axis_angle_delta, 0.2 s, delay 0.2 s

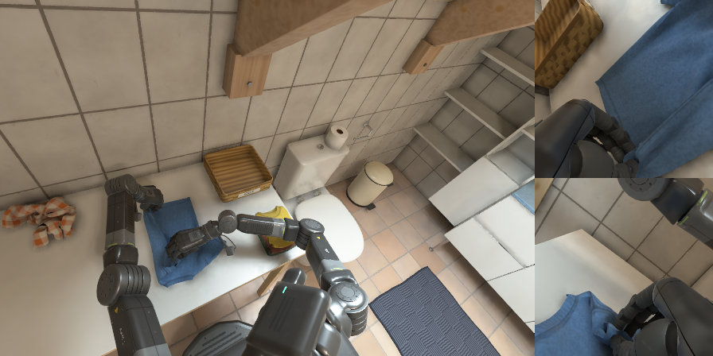R 444 85 35, 1 47 -88, 5 88 47, 3, tips 15 40 123, 21 58 125, 4 58 125, -12 57 122, -28 59 109. L 671 115 33, 16 18 -97, -4 98 17, 4, tips 15 -38 124, 21 -57 125, 4 -57 125, -12 -56 122, -27 -57 109. Base. Camera 82 175 994, 45 -47 -76, -48 -84 23

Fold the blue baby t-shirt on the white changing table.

right position: 0.0 -0.3 0.2; rotation: -1.00 0.06 -0.01 3.3; gripper: 1.8; thumb: -0.1 -1.1 0.1; index: 0.0 0.6 0.0; middle: 0.0 0.6 0.0; ring: 0.0 0.7 0.0; little: 0.0 0.8 0.0
left position: 0.1 -0.2 0.0; rotation: -0.97 0.22 0.09 4.7; gripper: 1.7; thumb: -0.1 0.8 0.1; index: 0.0 -0.6 0.0; middle: 0.0 -0.7 0.0; ring: 0.0 -0.8 0.0; little: -0.1 -0.9 0.0
